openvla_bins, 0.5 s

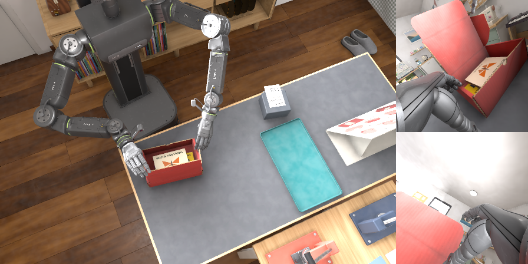R -188 135 1197, 55 81 19, 18 10 -98, 81, tips 12 -11 103, 18 90 104, 4 90 105, -11 90 102, -24 88 86. L 0 31 1453, -26 53 81, 10 -82 56, 81, tips 13 11 103, 18 -89 104, 3 -89 105, -11 -90 102, -23 -87 86. Base. Camera 1440, 3 -36 -93

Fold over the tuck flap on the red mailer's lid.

141 110 155 128 128 128 255 128 128 128 128 128 128 128 128 128 128 128 128 128 128 128 128 128 128 128 128 128 230 128 128 128 128 128 128 128 128 128 128 128 128 128 128 128 128 128 128
